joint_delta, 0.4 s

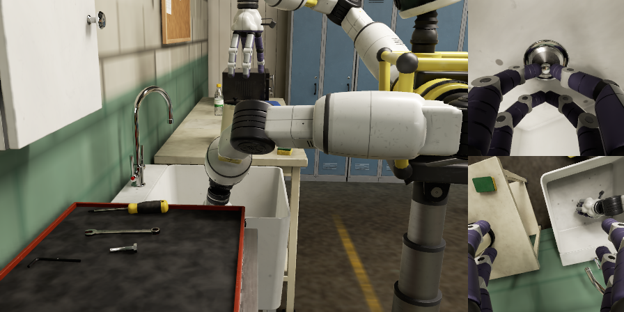R joints 143 42 -122 90 127 -98 -44, 654 -401 1263, 0 0 -100, 12 99 0, 202, tips 29 -117 235, 29 116 235, -29 116 235, -29 -116 235. L joints 89 -4 -126 71 -91 45 137, 759 -119 589, 22 -14 -97, 55 84 0, 13, tips 29 18 234, 29 -20 234, -29 -10 233, -29 9 233. Torso joints 589. Camera 370 1447 1414, 17 -95 -26, -98 -18 1

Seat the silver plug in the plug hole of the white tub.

L500502499503498498503509t500506500i500494500m500494500r500507501
